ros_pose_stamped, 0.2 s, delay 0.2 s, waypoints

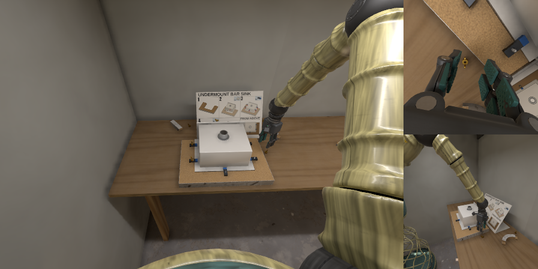R 680 -602 938, 0 1 -100, 97 23 0, 44. Base. Head -19 41. Camera 130 -29 1609, 71 -24 -66, -32 -95 0
pose: {position: {x: 0.6795, y: -0.6022, z: 0.9381}, orientation: {x: -0.619, y: -0.785, z: -0.004, w: 0.002}}
gripper: {position: 0.0440}
base: {forward: 0.0000, left: 0.0000, turn_left: 0.000}
head: {pan: -0.329, tilt: 0.720}

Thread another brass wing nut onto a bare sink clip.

pose: {position: {x: 0.6737, y: -0.6148, z: 0.9064}, orientation: {x: -0.545, y: -0.838, z: -0.001, w: -0.003}}
base: {forward: 0.0001, left: 0.0000, turn_left: 0.001}
head: {pan: -0.321, tilt: 0.729}
